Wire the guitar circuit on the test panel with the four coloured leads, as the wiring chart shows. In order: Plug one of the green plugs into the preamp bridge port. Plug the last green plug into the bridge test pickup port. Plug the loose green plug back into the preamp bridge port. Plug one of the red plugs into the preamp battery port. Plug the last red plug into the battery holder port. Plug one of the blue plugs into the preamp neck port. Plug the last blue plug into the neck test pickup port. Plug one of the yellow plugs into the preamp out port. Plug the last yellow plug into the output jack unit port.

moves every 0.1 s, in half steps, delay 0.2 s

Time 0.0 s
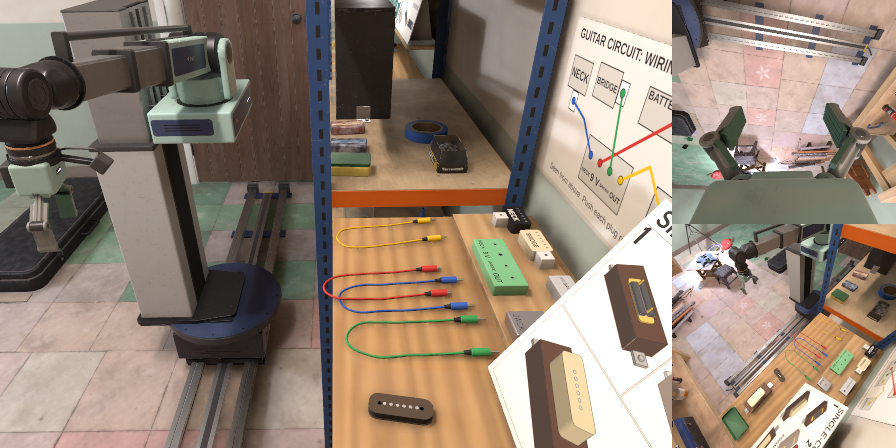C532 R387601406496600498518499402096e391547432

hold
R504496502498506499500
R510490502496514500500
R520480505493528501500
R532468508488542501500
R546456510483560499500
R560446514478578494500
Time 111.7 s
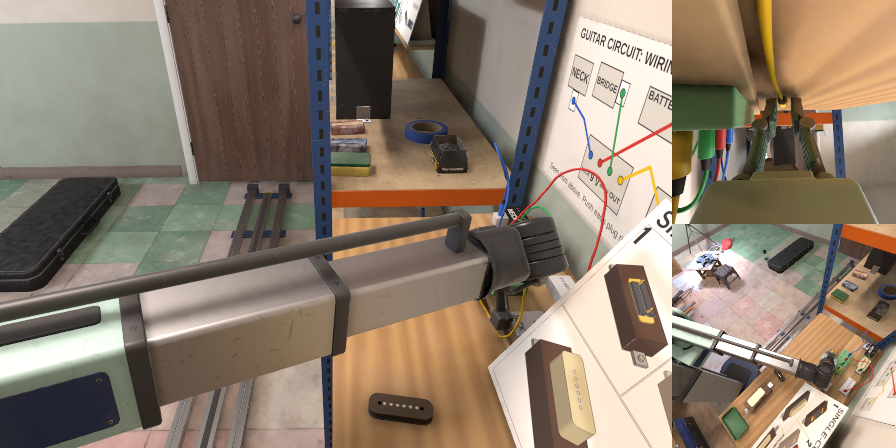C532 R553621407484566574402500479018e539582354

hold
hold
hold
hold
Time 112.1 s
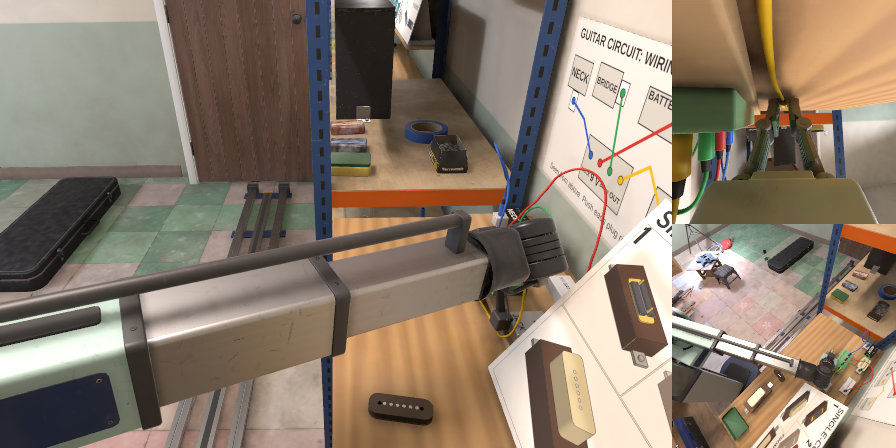C532 R553621407484566574402500479011e539582354

R500490500501500496500
R501478499501500490500
R501458496502498479500
R503442492502494465500
R506432480499492442500
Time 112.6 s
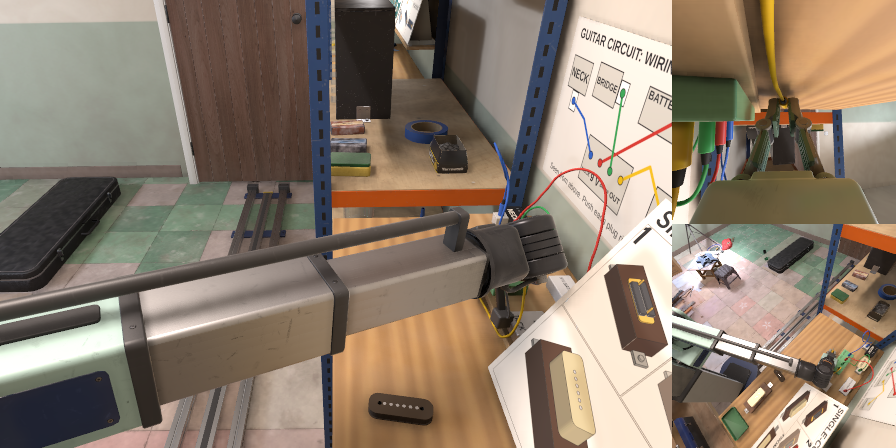C532 R553620407486566574402503479011e539581354

R507428465495488421500
R509432446484484401500
R512440432470480387500
R515450421453474384500
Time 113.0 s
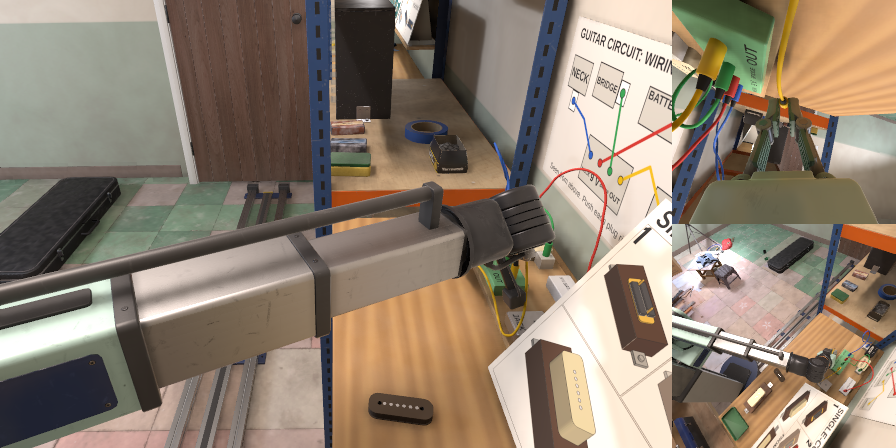C532 R554609403504568573410534474011e531571352

R519458414436472386500
R523466410417468396500
R528476408403468407500
R533484406390466426500
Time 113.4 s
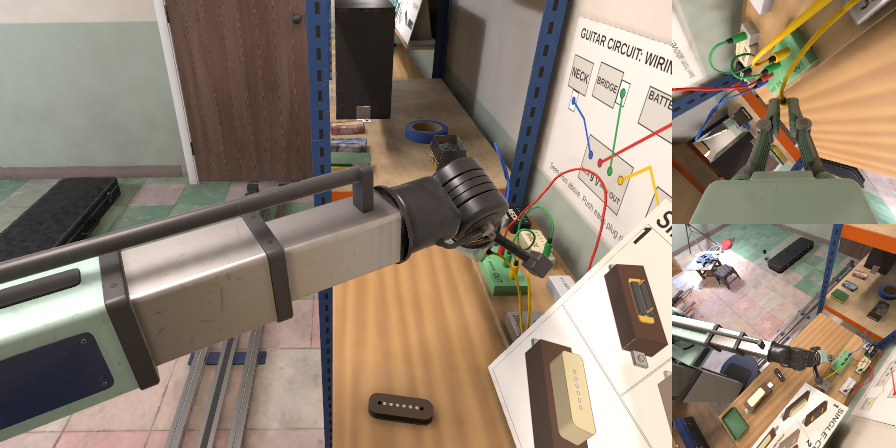C532 R557602391539572558449569449010e514563347

R537494407384466443500
R537506415391468461500
R539516428404474477500
R533528448428482490500
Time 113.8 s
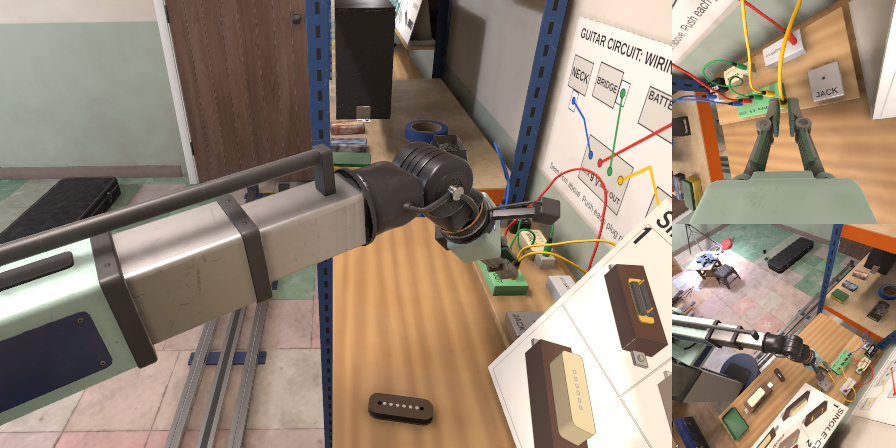C532 R562599376562575524487540409010e505559349

R529534466451488495500
R521534482
R516526490
R507518496
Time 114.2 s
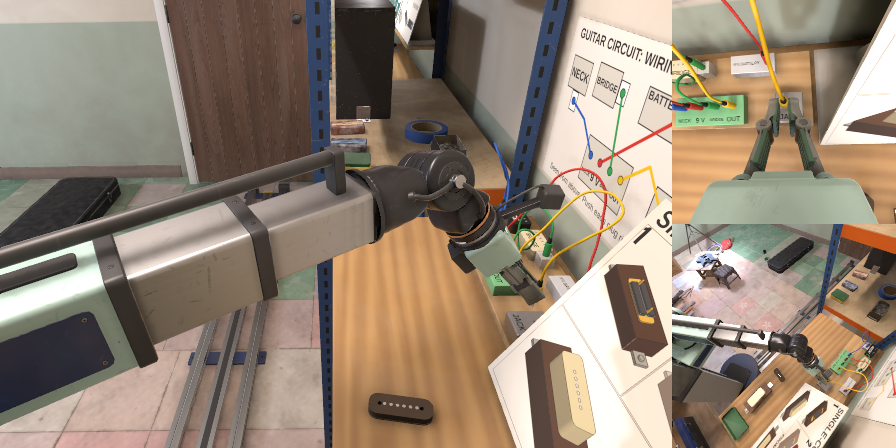C532 R567603368566575502499504400010e507561354

R504510499
R501506499499500501500
hold
hold
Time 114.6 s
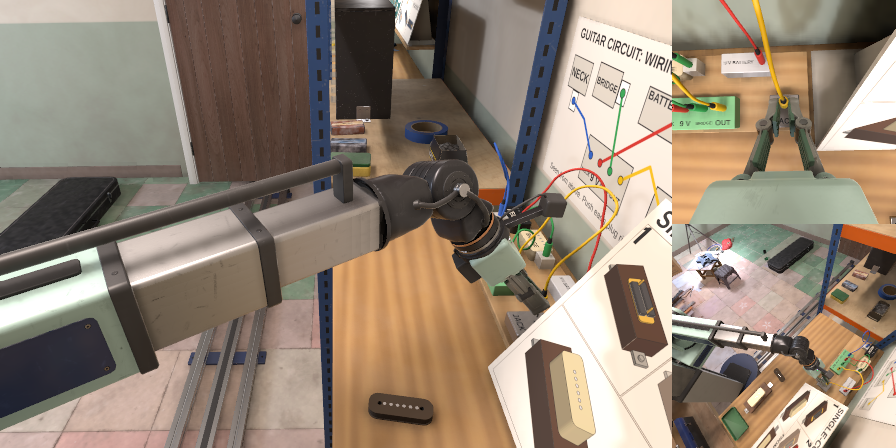C532 R568606367566575500500501400010e509564355

R500500500
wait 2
R499506501
R499512501
R499514501
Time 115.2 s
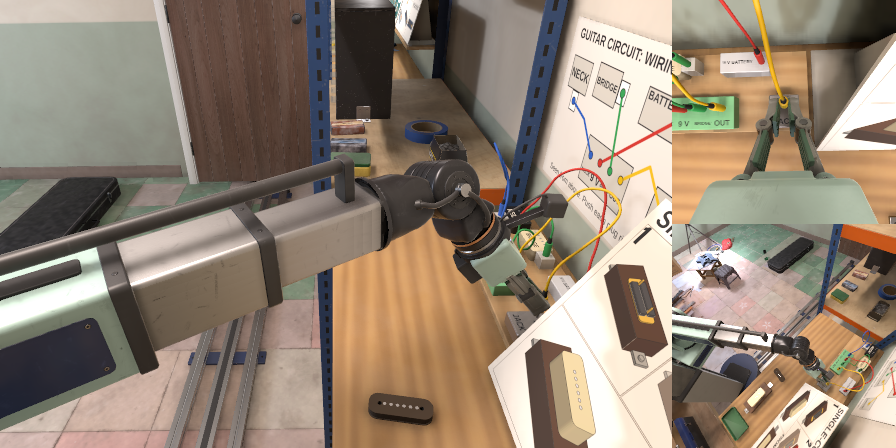C532 R568606367565576500500500400010e509564355

R499514501
R499512501
R500512500
hold
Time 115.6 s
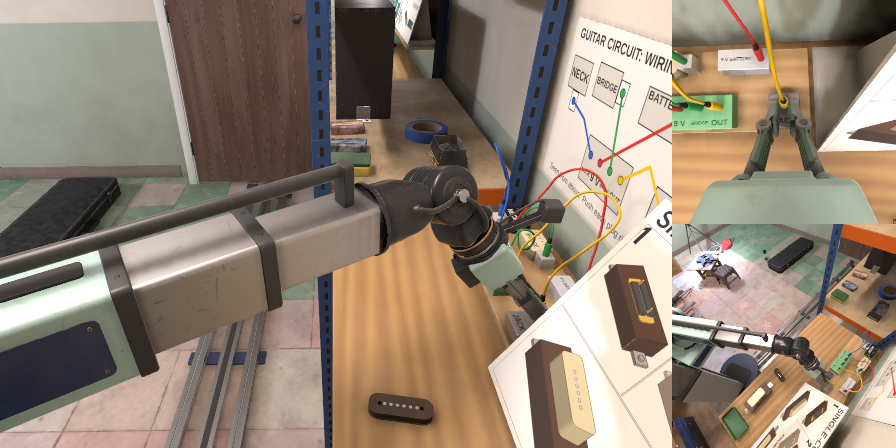C532 R568609367565576500500500400010e509566355

hold
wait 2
R500508500
R500514500
R500518500
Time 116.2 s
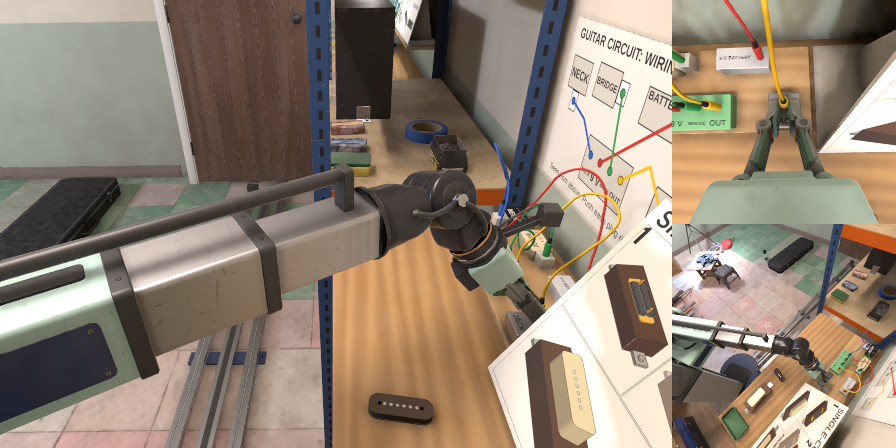C532 R568610367566575500500500400010e509567355

R500520500
R500522500
R500524500
R500520500
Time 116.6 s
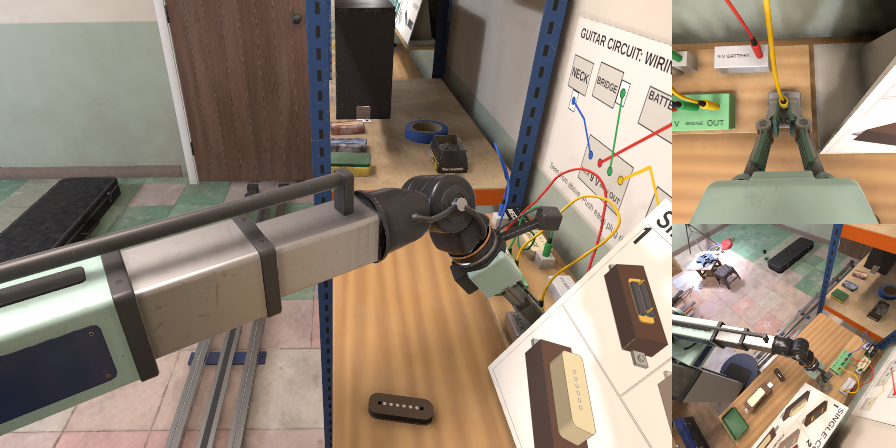C532 R568611367566575500500500400010e509568355

hold
R500510500
R500504500
R500500500
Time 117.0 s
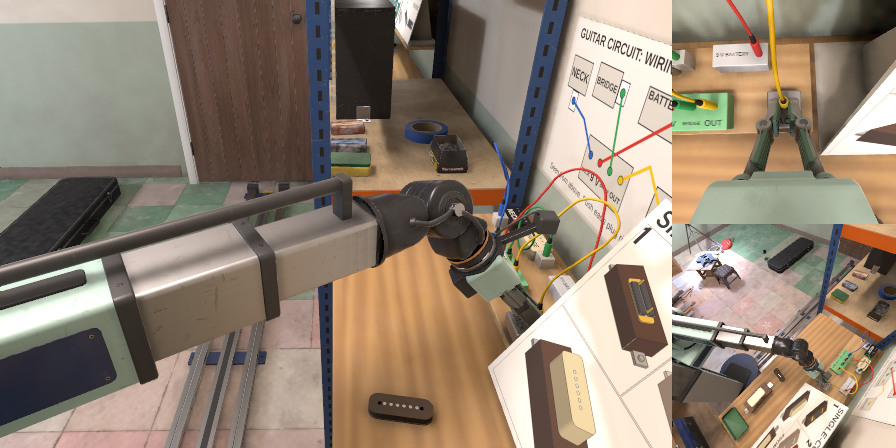C532 R568612367567574500500500400010e509570355

R500496500
hold
hold
hold
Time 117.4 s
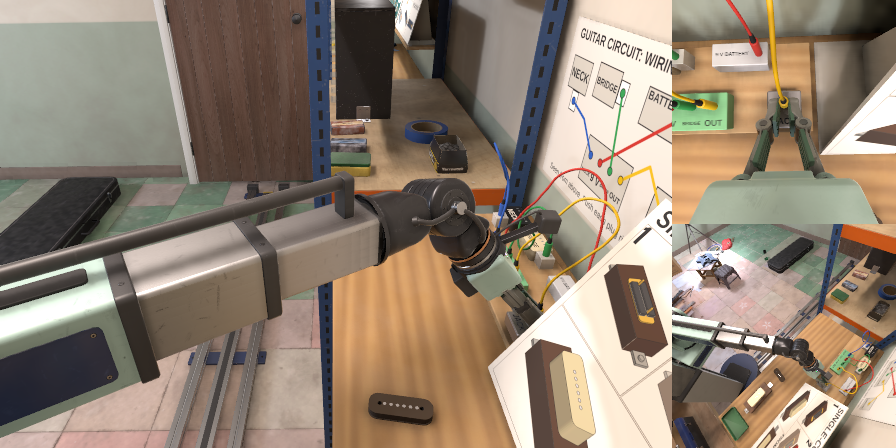C532 R568612367566576500500500400010e509569355

R500498500500500500514
R499498501500500500510
R494494500
R487486501
R475476500
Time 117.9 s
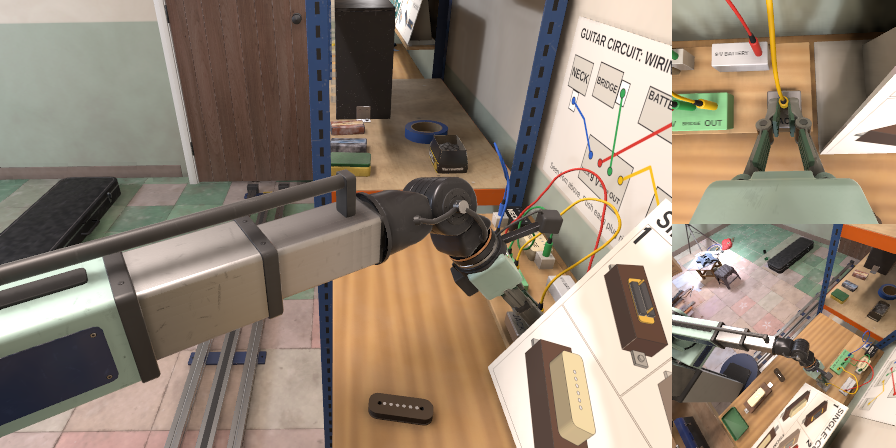C532 R568612367565576500500500400011e509569355

R460466500
R438456500
R419452501
R405448506
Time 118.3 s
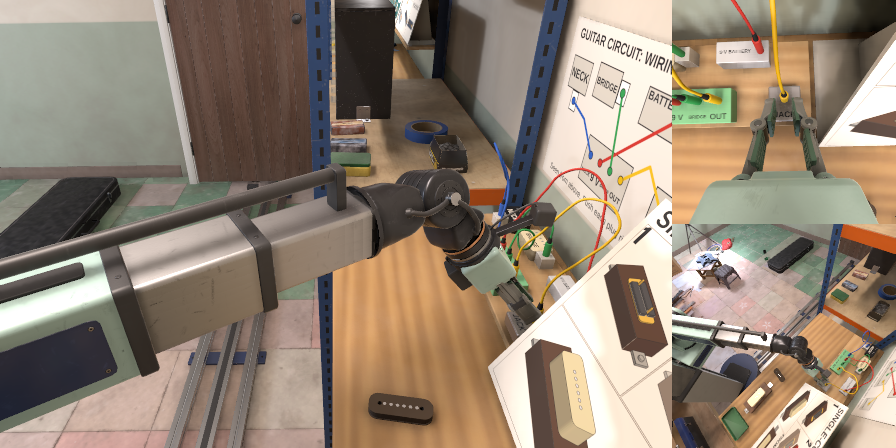C532 R565609367565576500500500400020e506566355

R401446513500500503540
R405438526500500506540
R416434538500500511540
R432432545500500511540
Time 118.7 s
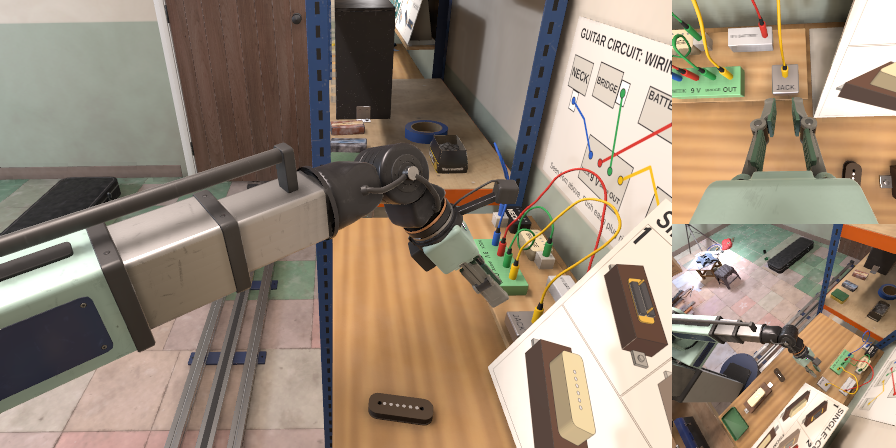C532 R551601368565576500500500400020e493559355

R447436546500500514540
R461448541
R474462531500500508500
R484476518
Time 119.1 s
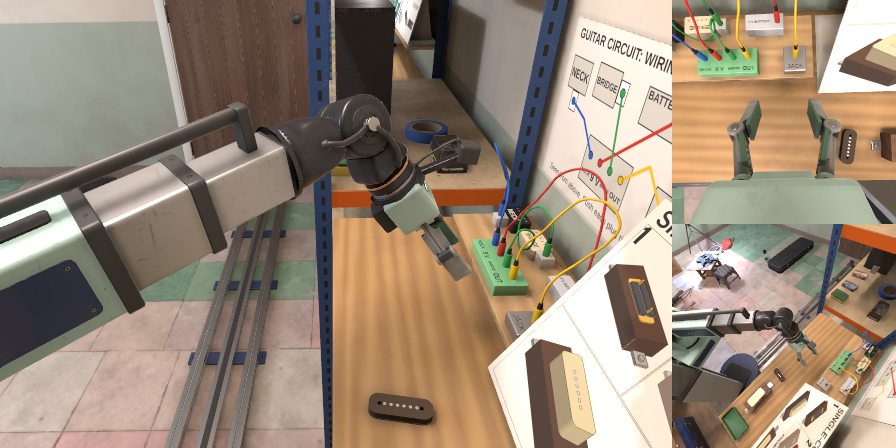C532 R539590375561580500500500400062e485549360

hold
hold
hold
hold
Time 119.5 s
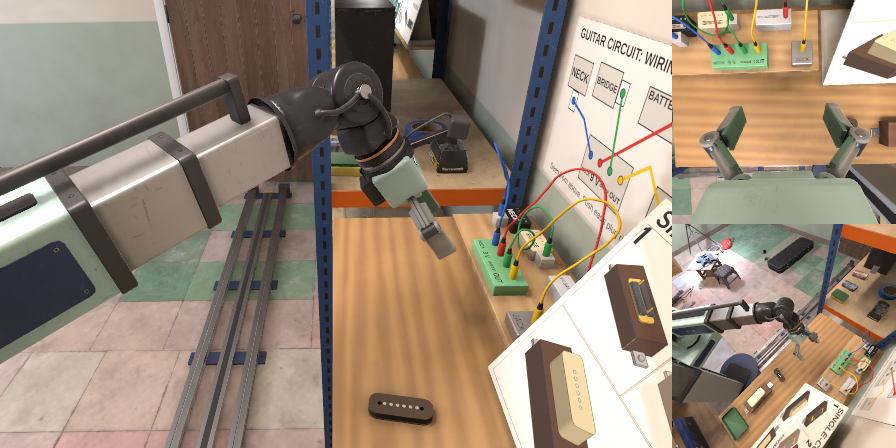C532 R536585378558582500500500400096e484543363

hold
hold
hold
hold
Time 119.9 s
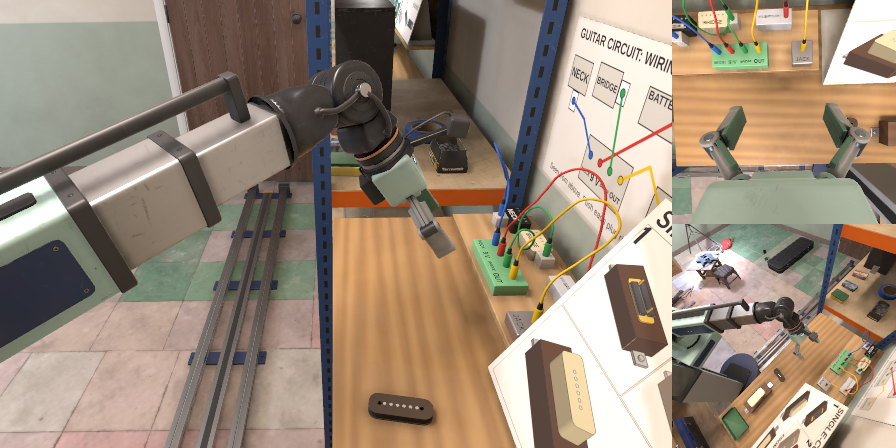C532 R536585379557582500500500400096e484543363

hold
hold
hold
hold
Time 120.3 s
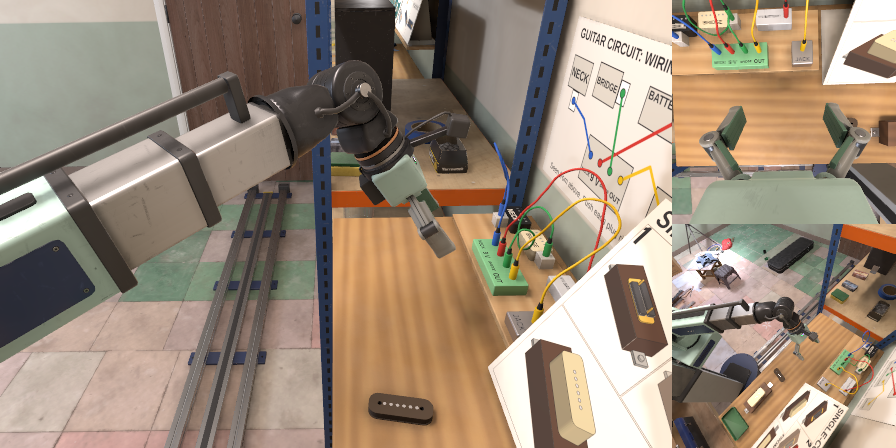C532 R536585379558582500500500400096e484543363

done
